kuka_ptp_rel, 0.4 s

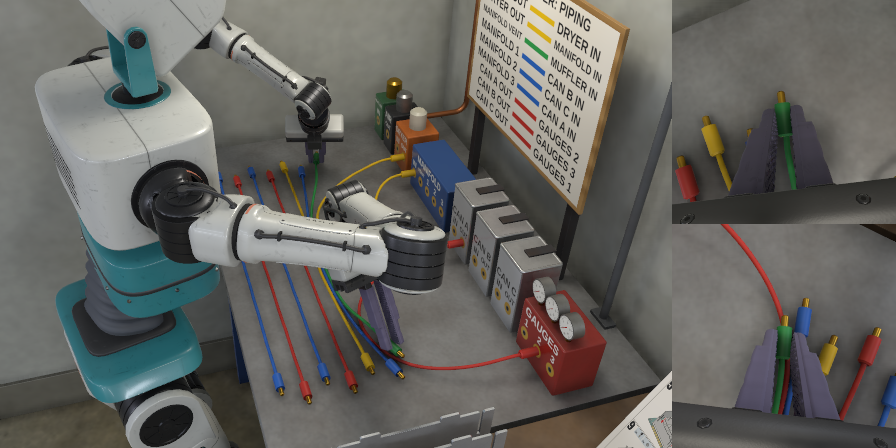R joints 93 48 -115 126 -110 101 -14, 351 -321 887, 4 -52 -86, -100 -8 0, 15. L joints 94 33 -115 96 65 -85 128, 536 273 887, 27 45 -85, 86 -51 0, 14. Torso joints 388. Base. Camera -178 -1025 1815, 40 68 -61, 86 -51 0

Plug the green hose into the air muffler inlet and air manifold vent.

R: PTP_REL {A1 5.65, A2 -7.36, A3 4.41, A4 -5.45, A5 3.51, A6 -0.41, A7 -11.56}
R: GRIP(0.0)
L: PTP_REL {A1 4.88, A2 1.31, A3 0.81, A4 -1.88, A5 0.90, A6 2.86, A7 -16.14}
L: GRIP(0.0)
SET_torso({t1 2.0})
